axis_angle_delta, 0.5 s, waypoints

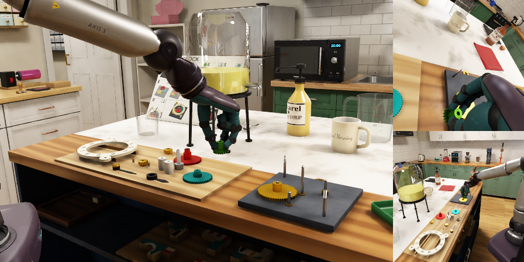R 540 74 129, 5 1 -100, 98 17 5, 7, tips 15 36 125, 24 57 125, 6 59 125, -10 41 58, -21 41 53. Base. Camera 298 -679 359, 24 94 -25, 97 -26 -3

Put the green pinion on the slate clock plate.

position: 10.7 -10.7 -0.9; rotation: 0.01 -0.02 -1.00 12.8; gripper: 0.0; thumb: 0.1 0.7 -0.2; index: -0.1 -0.3 -0.1; middle: 0.0 -0.3 -0.1; ring: 0.0 0.1 -0.1; little: 0.0 0.0 -0.1
